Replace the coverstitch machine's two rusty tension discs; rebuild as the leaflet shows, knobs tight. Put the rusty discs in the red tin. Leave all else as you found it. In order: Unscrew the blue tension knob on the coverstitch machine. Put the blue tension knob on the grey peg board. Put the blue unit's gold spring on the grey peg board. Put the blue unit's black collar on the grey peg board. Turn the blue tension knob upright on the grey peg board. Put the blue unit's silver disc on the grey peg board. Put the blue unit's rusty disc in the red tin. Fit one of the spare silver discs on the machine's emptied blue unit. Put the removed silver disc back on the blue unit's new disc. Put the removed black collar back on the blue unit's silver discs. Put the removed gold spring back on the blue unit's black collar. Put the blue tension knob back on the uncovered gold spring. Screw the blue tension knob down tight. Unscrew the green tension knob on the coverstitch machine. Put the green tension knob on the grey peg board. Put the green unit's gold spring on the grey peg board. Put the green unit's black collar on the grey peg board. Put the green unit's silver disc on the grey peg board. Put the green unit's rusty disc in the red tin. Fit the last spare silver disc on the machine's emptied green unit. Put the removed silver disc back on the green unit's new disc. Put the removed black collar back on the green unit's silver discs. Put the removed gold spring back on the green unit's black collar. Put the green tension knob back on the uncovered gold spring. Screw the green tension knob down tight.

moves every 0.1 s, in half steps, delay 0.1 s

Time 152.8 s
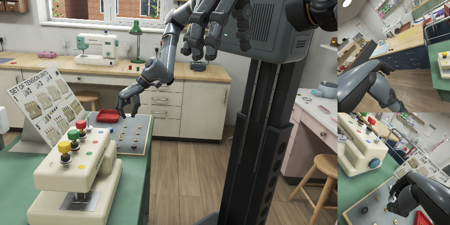C524 R463607489498600498404497472020t516527624i525563625m506564625r486543557e506522576 L523515347500600500577500563096t517513622i529394623m506393625r482393621e620513358

R446428431e446506462
R447426429
R446426431
R449428430
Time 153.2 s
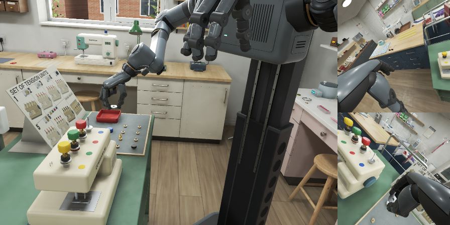C524 R452592474498600499404497471020t516527624i525563625m506564625r486543557e495524567 L523515347500600500577500563096t517513622i529394623m506393625r482393621e620513358

R453434424
R461446412
R478464399
R493484395e461536405
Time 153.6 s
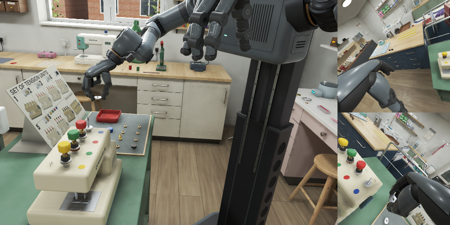C524 R442579457498600499404498471020t516527624i525563625m506564625r486543557e485531551 L523515348500600500577500563096t517513622i529394623m506393625r482393621e620513358

R501510408
R503528429
R505538462
R502536490
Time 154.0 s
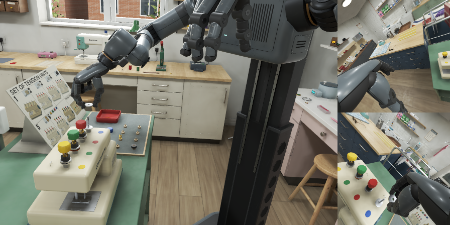C524 R442583438498600499404497471020t516527624i525563625m506564625r486543557e482538536 L523515347500600500577500563096t517513622i529394623m506393625r482393621e620513358

R500524503 L499498504
R499510504
hold
R501500498 L501500498
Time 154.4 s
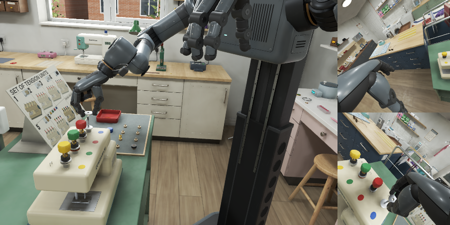C524 R442586438497600499404497471020t516527624i525563625m506564625r486543557e483539536 L523515348500600500577500563096t517513622i529394623m506393625r482393621e620513358

hold
hold
hold
hold
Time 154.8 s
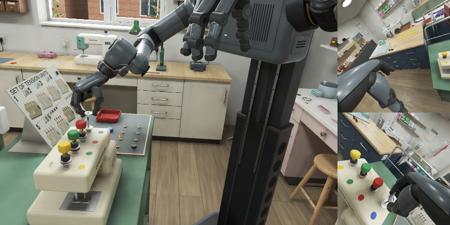C524 R442586438497600499404497471020t516527624i525563625m506564625r486543557e483539536 L523515347500600500577500563096t517513622i529394623m506393625r482393621e620513358

hold
hold
hold
R500504497
R498510496
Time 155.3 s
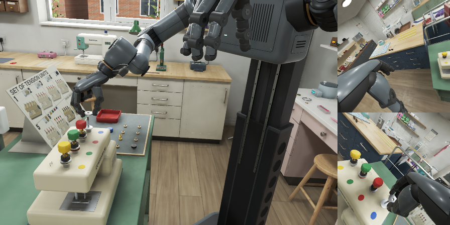C524 R442586438497600499404497471020t516527624i525563625m506564625r486543557e483539536 L523515347500600500577500563096t517513622i529394623m506393625r482393621e620513358

R497510498
R494510501
R496514502
R499520502
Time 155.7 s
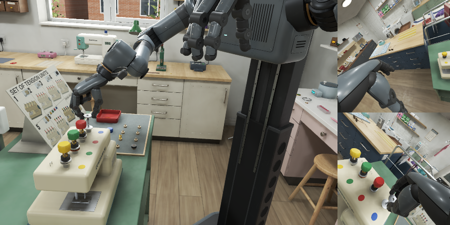C524 R442589438497600499404497471020t516527624i525563625m506564625r486543557e483540535 L523515347500600500577500563096t517513622i529394623m506393625r482393621e620513358

R500530500
R500540500
R500534500
R500524500500498500500t502507499i500496499
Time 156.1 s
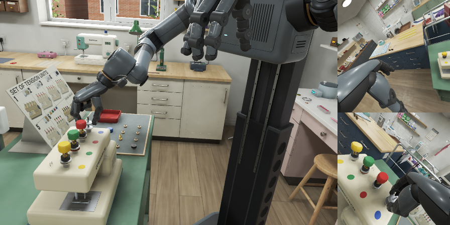C524 R442596438497600499404497471020t516527624i525563625m506564625r486543557e485542535 L523515347500600500577500563096t517513622i529394623m506393625r482393621e620513358

R500512500t501502500i500499500m500499500
Rt500499500i500501500m500501500
Ri500501500m500502500
Rt500498500i500502500m500502500
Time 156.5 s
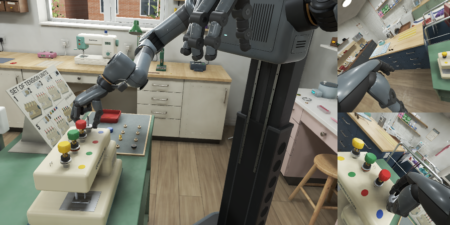C524 R442598438497600499405497470023t516525624i525565625m506565625r486543557e485542535 L523515347500600500577500563096t517513622i529394623m506393625r482393621e620513358

Rt500498500i500502500m500503500
Rt500494500i501507500m500506500r500499502
Ri501507500m500507500r500499505
Rt500497500r500498506
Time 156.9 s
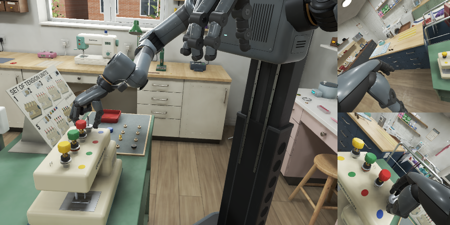C524 R442598438497600499405497470033t516521624i526571625m506570625r487542559e485542535 L523515347500600500577500563096t517513622i529394623m506393625r482393621e620513358

Rr500498506
Rr500499505
hold
Rr500500502
